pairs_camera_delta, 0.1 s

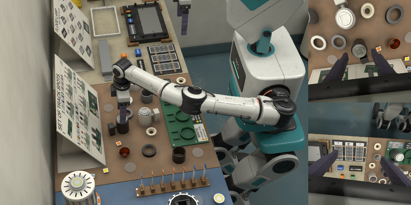R 125 -362 1897, 0 68 74, 9 73 -67, 128. L -135 47 1744, -7 68 73, 18 73 -66, 69. Base. Camera 1422, 0 -68 -74

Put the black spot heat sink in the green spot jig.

R: position x=+0 y=+0 z=+0 | L: position x=+0 y=+7 z=+7 grip=+1
